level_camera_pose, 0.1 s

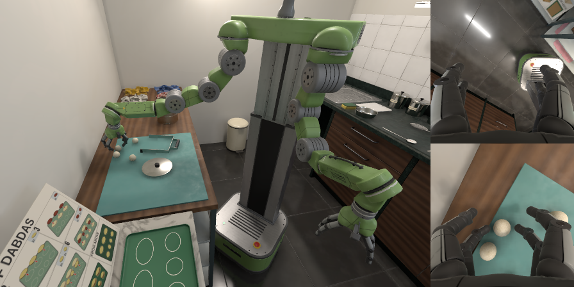R -545 664 996, -24 94 25, 71 0 70, 85, tips 18 -51 146, 18 50 147, -18 31 147, -18 -31 147. L 439 625 398, 0 100 0, -79 0 61, 126, tips 18 74 147, 18 -74 147, -18 -74 147, -18 74 147. Base. Camera 708, 2 54 84, 100 -3 0
R364666499476594525571500570085t500500500i500500500m500500500r500500500 L610656350500600500421500561126t500500500i500500500m500500500r500500500 B500500500

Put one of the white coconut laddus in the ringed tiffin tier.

R364667499476594525571500570085t500499500
